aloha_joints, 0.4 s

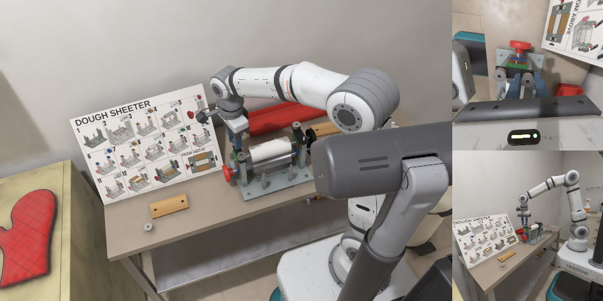R joints -29 10 105 0 65 -74, 462 219 928, 0 0 -100, 97 23 0, 25. Torso joints 319. Base. Camera -227 367 1697, 65 -11 -75, -28 -95 -10
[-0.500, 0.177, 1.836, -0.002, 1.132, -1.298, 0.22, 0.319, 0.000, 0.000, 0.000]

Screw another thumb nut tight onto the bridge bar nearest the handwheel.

[-0.502, 0.186, 1.852, -0.002, 1.107, -1.296, 0.00, 0.319, 0.000, 0.000, 0.000]
